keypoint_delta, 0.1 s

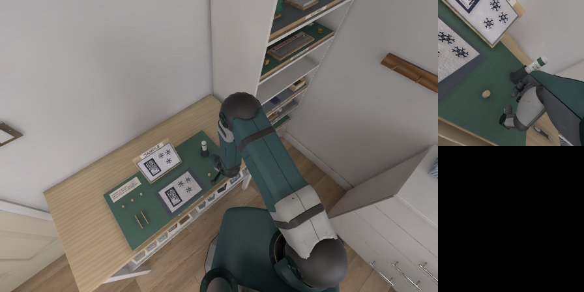R -14 921 405, 6 100 4, -53 0 85, 12, tips 17 28 106, 18 66 107, 6 43 73. Base. Camera 971, 0 86 50, 100 0 0

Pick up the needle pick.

R539502532507500497507500508t500499500i499502500m500500501 B500500500
